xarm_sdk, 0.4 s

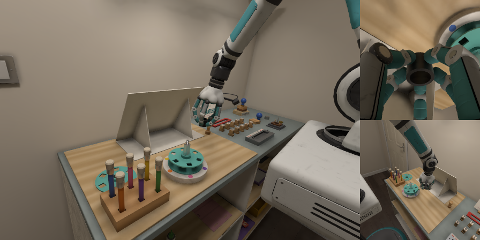R 510 -98 163, 13 15 -98, 29 94 18, 30, tips 0 -23 146, 22 -8 146, 13 18 146, -13 19 146, -22 -7 146. Base. Camera 111 480 420, 64 -69 -35, -71 -70 8
arm.set_servo_cartesian([510.3, -98.1, 163.1, 169.8, 4.4, 162.0])
arm.set_gripper_position(159)
arm.move_thumb(0.0, -23.1, 145.8)
arm.move_index(21.8, -7.6, 146.4)
arm.move_middle(13.3, 18.2, 146.3)
arm.move_ring(-12.9, 18.7, 146.5)
arm.move_little(-21.9, -7.5, 146.5)
base.move(0.0, 0.0, 0.0)

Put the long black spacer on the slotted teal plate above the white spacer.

arm.set_servo_cartesian([482.7, -2.7, 173.0, 169.8, 3.7, 162.0])
arm.set_gripper_position(79)
arm.move_thumb(0.0, -9.7, 138.9)
arm.move_index(0.8, 1.4, 134.4)
arm.move_middle(1.3, 0.2, 135.3)
arm.move_ring(-1.1, 1.3, 135.3)
arm.move_little(-2.3, -0.1, 135.3)
base.move(-0.1, -0.1, 0.0)
